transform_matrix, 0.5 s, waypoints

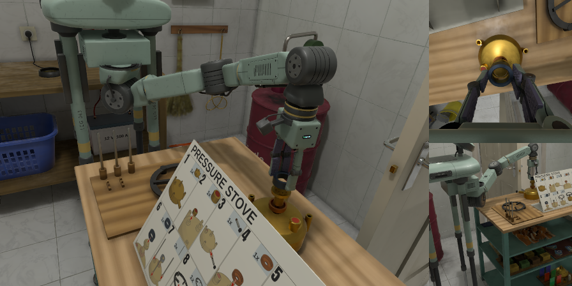R 822 221 186, -1 0 -100, -98 22 1, 46. Base. Camera 1225 -196 563, -76 43 -49, 46 89 7
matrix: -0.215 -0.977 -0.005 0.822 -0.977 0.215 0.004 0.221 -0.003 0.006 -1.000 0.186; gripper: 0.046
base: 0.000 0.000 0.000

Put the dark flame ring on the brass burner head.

matrix: -0.215 -0.977 -0.006 0.821 -0.977 0.215 -0.004 0.221 0.005 0.004 -1.000 0.174; gripper: 0.037
